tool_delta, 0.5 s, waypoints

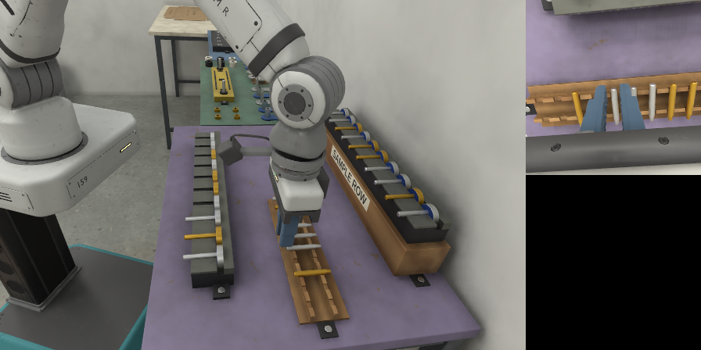R 57 351 355, -1 100 1, -15 -1 99, 14. Camera 404, 4 57 82, 100 -7 0

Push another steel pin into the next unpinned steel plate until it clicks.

R497499528500500501500
